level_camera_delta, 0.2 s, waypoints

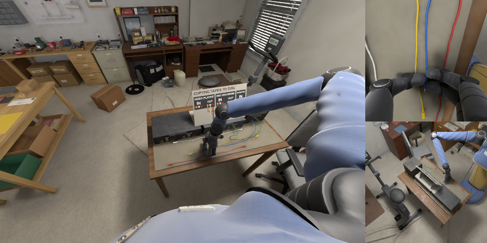R 169 801 429, -11 99 -4, 25 -1 -97, 3, tips 0 -14 159, 15 9 160, -15 13 161. Base. Camera 815, 0 75 66, 100 0 0

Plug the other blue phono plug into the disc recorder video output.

R500498500500500500497t500504498i500498499m500496498 B500500500
